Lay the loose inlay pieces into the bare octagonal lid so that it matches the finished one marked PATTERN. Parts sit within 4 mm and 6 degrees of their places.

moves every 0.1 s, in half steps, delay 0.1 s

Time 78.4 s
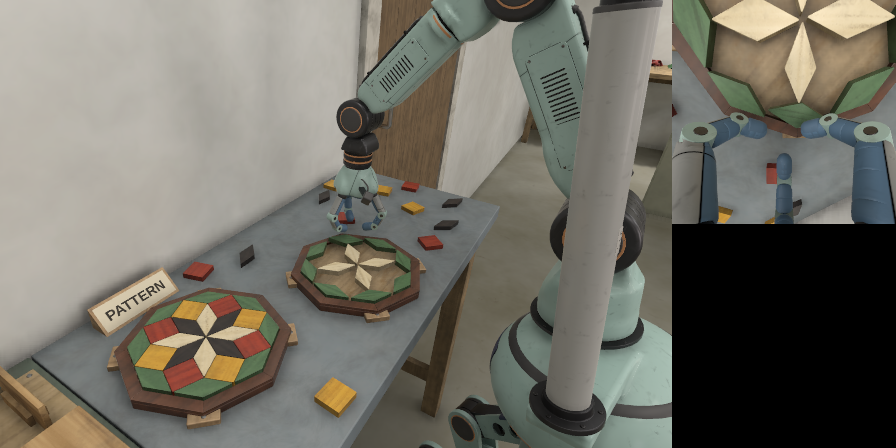C529 R514619459500600500405500530042t500471633i525514633m475515633e568497425

R500504498513500486500
R500508498524498473500
R498514499518498481500
R500518500507500494500
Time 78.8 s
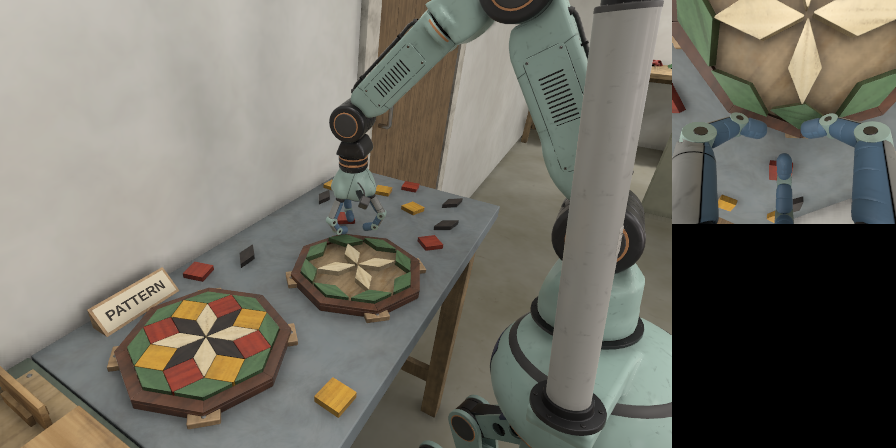C529 R515620459510599508405507530042t500471633i525514633m475515633e565499424

R502512501
hold
hold
hold
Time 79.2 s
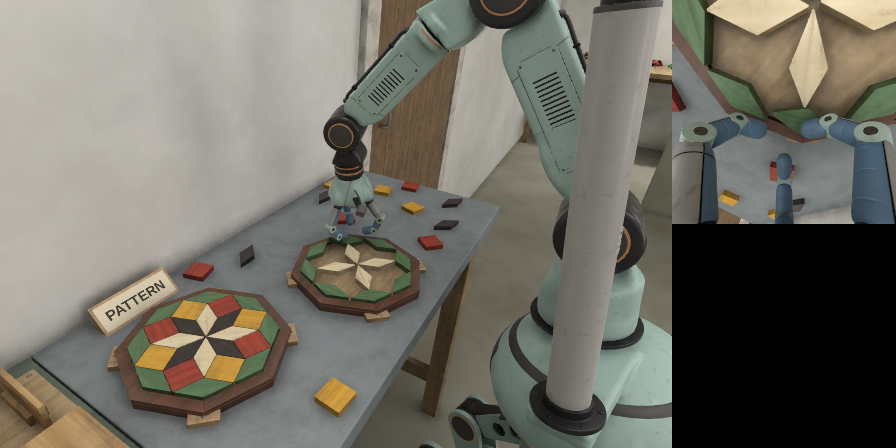C529 R515622459512599512405508530042t500471633i525514633m475515633e563500424

R500502500
R500506500
R500508500
R500506500
R502506500
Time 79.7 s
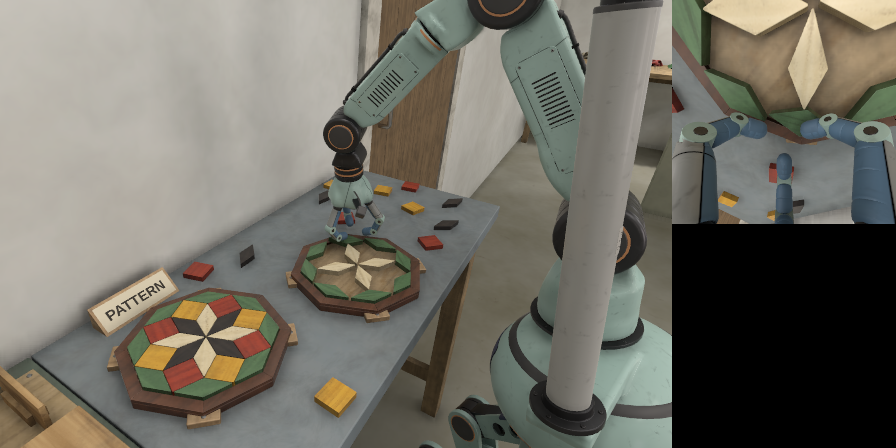C529 R515623459512599511405508530041t500471633i524514632m475515633e562500424

hold
Ri501501502
hold
R500504502
R500498502i502501503
R500488502
